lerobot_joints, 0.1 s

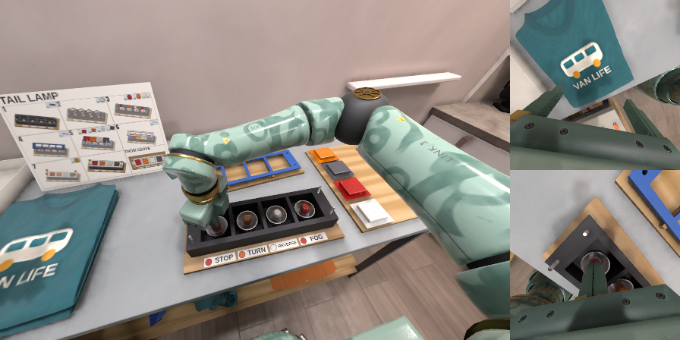R joints 107 8 -98 103 -120 99 7, 428 29 849, 0 0 -100, 85 -53 0, 0. L joints 112 83 -77 110 153 -141 42, 425 445 993, 0 0 -100, -66 -75 0, 110. Torso joints 210. Base. Head -14 46. Camera 203 -20 1244, 68 -17 -72, -25 -97 0
{"right_j1.pos": 106.6, "right_j2.pos": 8.5, "right_j3.pos": -97.7, "right_j4.pos": 103.1, "right_j5.pos": -119.6, "right_j6.pos": 98.5, "right_j7.pos": 6.5, "right_grip.pos": 0, "left_j1.pos": 112.4, "left_j2.pos": 83.1, "left_j3.pos": -77.2, "left_j4.pos": 110.1, "left_j5.pos": 152.5, "left_j6.pos": -140.6, "left_j7.pos": 41.6, "left_grip.pos": 100, "t1.pos": 209.8, "forward.pos": 0.0, "left.pos": 0.0, "turn_left.pos": 0.0, "pan.pos": -14.3, "tilt.pos": 45.6}

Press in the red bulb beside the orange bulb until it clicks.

{"right_j1.pos": 106.5, "right_j2.pos": 8.6, "right_j3.pos": -97.8, "right_j4.pos": 103.3, "right_j5.pos": -119.6, "right_j6.pos": 98.5, "right_j7.pos": 6.6, "right_grip.pos": 14, "left_j1.pos": 112.4, "left_j2.pos": 83.0, "left_j3.pos": -77.2, "left_j4.pos": 110.1, "left_j5.pos": 152.5, "left_j6.pos": -140.5, "left_j7.pos": 41.5, "left_grip.pos": 100, "t1.pos": 210.1, "forward.pos": -0.1, "left.pos": -0.2, "turn_left.pos": 0.0, "pan.pos": -14.2, "tilt.pos": 45.6}
